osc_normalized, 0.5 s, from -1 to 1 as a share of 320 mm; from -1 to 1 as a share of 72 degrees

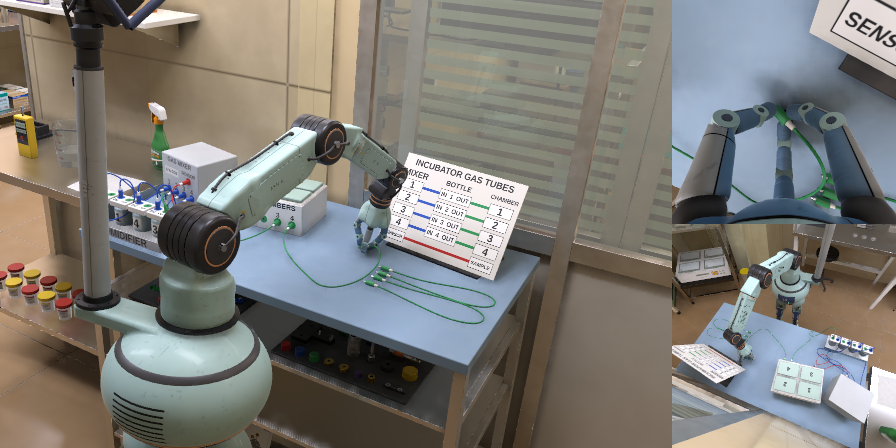R 660 -98 18, 9 24 -97, -33 -91 -26, 14, tips 0 -18 147, 11 6 147, -12 7 147. Base. Camera -1013 -704 897, 84 35 -42, 41 -91 5

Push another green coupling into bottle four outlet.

[-0.001, -0.001, 0.071, 0.000, 0.000, 0.000, 0.99, 0.000, 0.005, -0.001, -0.017, -0.009, -0.011, 0.009, -0.006, -0.006, 0.000, 0.000, 0.000]
